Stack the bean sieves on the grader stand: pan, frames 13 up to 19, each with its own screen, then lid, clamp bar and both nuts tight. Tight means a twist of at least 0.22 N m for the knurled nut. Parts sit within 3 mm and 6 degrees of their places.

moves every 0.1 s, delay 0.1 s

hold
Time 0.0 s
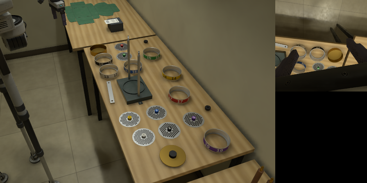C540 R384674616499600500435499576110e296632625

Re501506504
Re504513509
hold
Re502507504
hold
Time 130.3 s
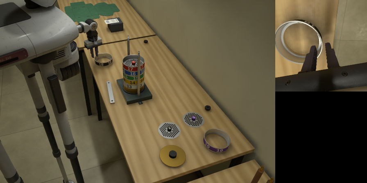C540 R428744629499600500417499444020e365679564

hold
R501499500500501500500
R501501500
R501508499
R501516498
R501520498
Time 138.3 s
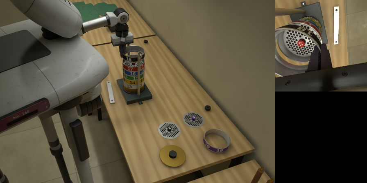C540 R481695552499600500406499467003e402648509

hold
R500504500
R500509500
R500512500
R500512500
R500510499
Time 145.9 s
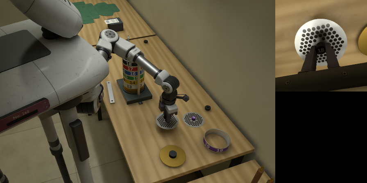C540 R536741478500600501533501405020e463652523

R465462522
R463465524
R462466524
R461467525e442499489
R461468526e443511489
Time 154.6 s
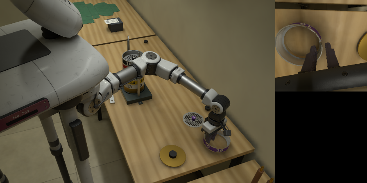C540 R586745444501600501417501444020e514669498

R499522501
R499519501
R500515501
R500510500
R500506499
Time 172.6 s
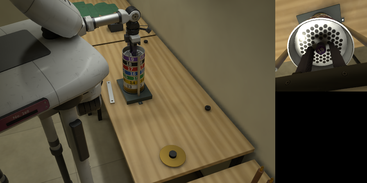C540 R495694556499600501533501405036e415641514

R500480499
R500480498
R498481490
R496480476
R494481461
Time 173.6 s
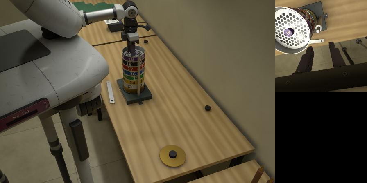C540 R493679530500600502533502406036e406633506

R518522449
R520527452
R522530455e520517518
R523531457e526521522
R524531457
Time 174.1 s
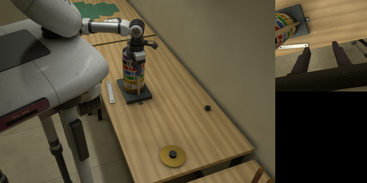C540 R501690504499600501533502405050e411636510

R525530457
R525530457
R525531458
R525531458
R525531458
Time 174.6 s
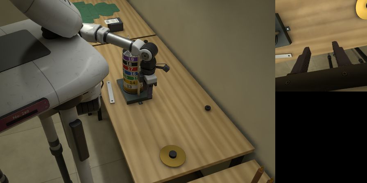C540 R513707482499600501533501405050e431638518

R525531459e558507507
R525532459e561512504
R525532459
R525532459
R525532459
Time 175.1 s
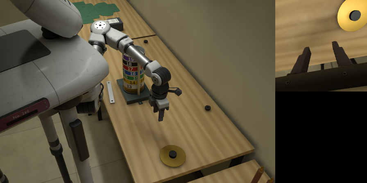C540 R525723460500600501532501405050e462642521

R525532459
R524532460
R522530463
R518525469
R513518478
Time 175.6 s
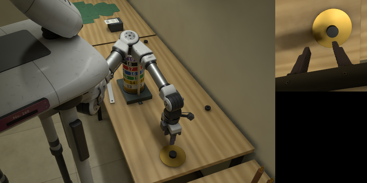C540 R537740440500600501532501405050e492651513

R508510487e515512493
hold
R501501499
hold
R500500500
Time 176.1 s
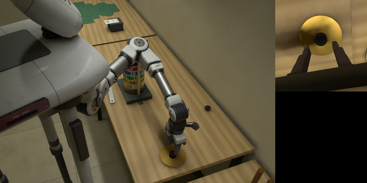C540 R540745433500600501532501405050e500656509

R500504501
R500511501
R500518501
R500522501
R500521500500499500500
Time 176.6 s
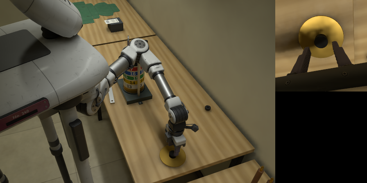C540 R540749434500600501532501405050e501659508

R499518500
R500513500500500500500
R500508500
R500504500
R500502500
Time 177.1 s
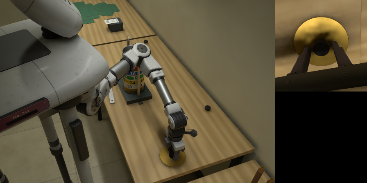C540 R540757434500600501532501405050e502664508

hold
hold
R500500500500500500460
R500500500500500500460
R500500500500500500460
hold
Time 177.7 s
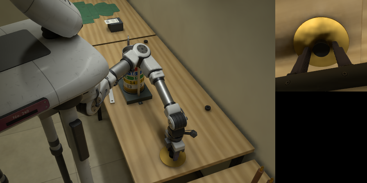C540 R540757434500600501532501405048e502664508

R500500500500500500460
hold
R499494500
R499483501
R496469505
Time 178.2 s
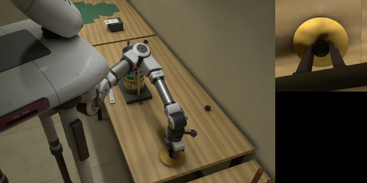C540 R540756434500600501532501405034e502664508

R491457512
R484452520
R479453527
R475457532
R473460535
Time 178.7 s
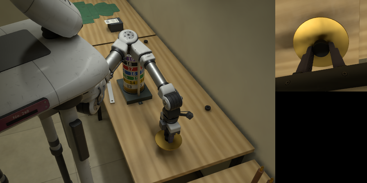C540 R533734443500600501533500405034e489650514

R471463537
R470465538
R469467539
R469469540
R469470541
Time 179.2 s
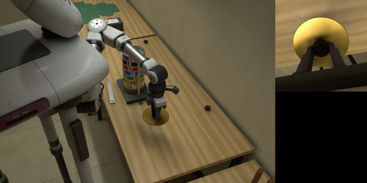C540 R519716462500600500533500406034e455639520

R468471541
R467471541
R467472542
R468473542
R468474542
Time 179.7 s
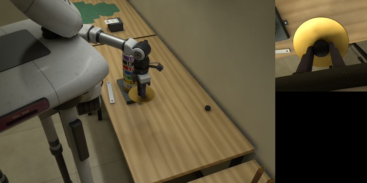C540 R503701484500600500533500406034e420638515

R467474543
R467475544
R468475544
R469476544
R471477547
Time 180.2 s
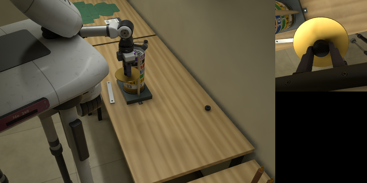C540 R486688506500600500533500406034e398642505

R475479550e489491487
R483483554e499486493
R492488557e509491504
R503494558
R515499557
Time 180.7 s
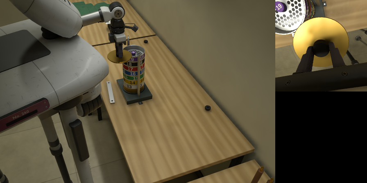C540 R477679533500600500533500406034e394640501

R527502552
R536504544
R537505532
R530504520
R519502510
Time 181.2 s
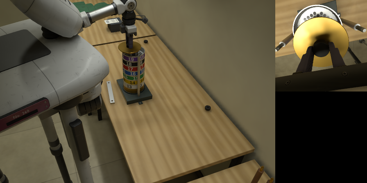C540 R491680555499600500533501406034e412640513

hold
R503500501
hold
hold
hold
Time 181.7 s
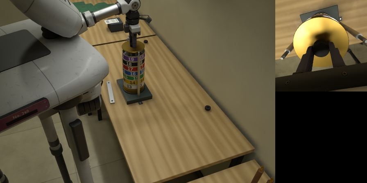C540 R495680557499600501533502406034e416640515

R500504500
R500508500
R500511499499500500500
R500510499
R500509500
R500508500
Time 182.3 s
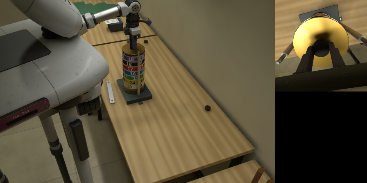C540 R495684556499600501533501406034e416642515

R500507500
R500505500
hold
R500502500
hold
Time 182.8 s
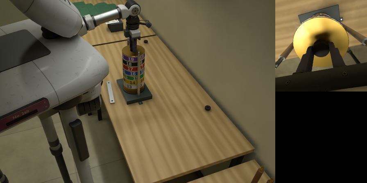C540 R495687556499600501533501406034e416644515

hold
R500500500500500500500
hold
hold
hold
R500500500500500500515
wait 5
R500497500
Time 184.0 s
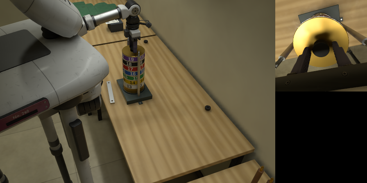C540 R495687556499600501533501406049e416644515

R500488500
R499479500500503500500
R498474500500509500500
R496474500500516500500
R493477499500519500500
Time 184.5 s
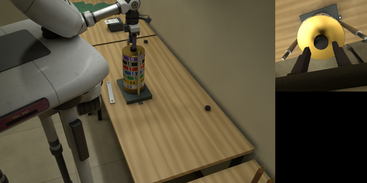C540 R494678556499600501525501403049e416641515

R490480499500520500500
R485483498500519500500
R478484496499519500492
R470487493499520500500e478494486
R463492491500520500500e471491480
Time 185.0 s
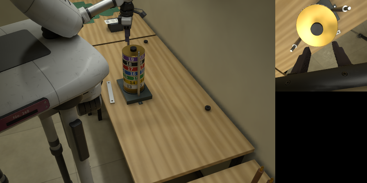C540 R487669555499600500490500400048e413638512

R461501490500519500500e467498479
R462511490500519500500e467509482
R465522491500520500500e468508480
R468531491500520500500e469509479
R472540490500520500500
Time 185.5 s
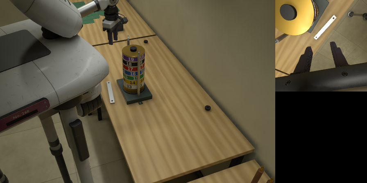C540 R467674551500600501456500410041e397639503

R478547491500519500500e476521486
R485552493499519501500e482515488
R491553493499520501500e486518492
R496555494500520500500e489527497
R499556495500519500500e491530499
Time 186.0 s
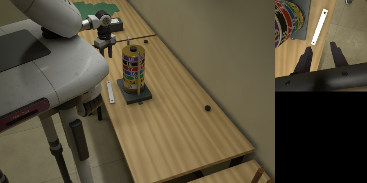C540 R458699546499600500427499431041e385648496

R501555495500519500500
R502555495500520500500
R503555496500520500500
R504554496500519500500
R505551497500518500500
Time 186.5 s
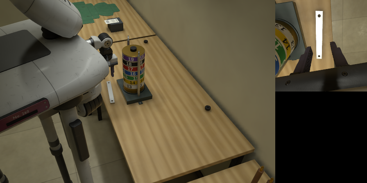C540 R459728544499600499408499461041e383663496

R505544497500516500500
R504531498500512500500
R502519499501507500500
hold
R500502499
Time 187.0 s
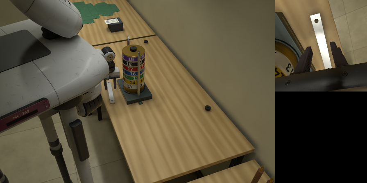C540 R461745543499600500402499482041e384672498

hold
R500500500
R500502502
R499506506
R498512511
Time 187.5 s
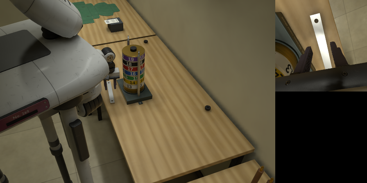C540 R461746543499600500402499482041e384673498

R497517517
R496521519
R496522517
R497521511
R499517505500500499500
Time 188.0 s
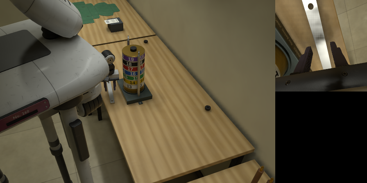C540 R459755551499600500402499482041e387677500

R500513501e501511499
R500509500
R500505500
hold
hold
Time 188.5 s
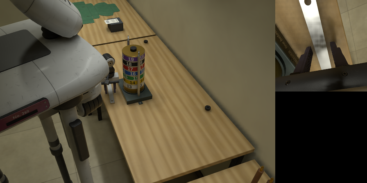C540 R459760552500600500402500482041e388681500

R500500500500500500460
R500500500500500500460
R500500500500500500460
hold
R500500500500500500462
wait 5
R500490500
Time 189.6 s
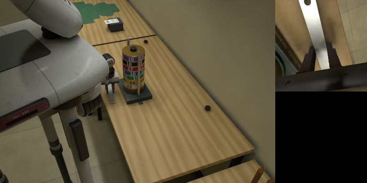C540 R459760552500600500402500482025e388681500

R500477500
R498459499
R496448496
R495441494
R495441492
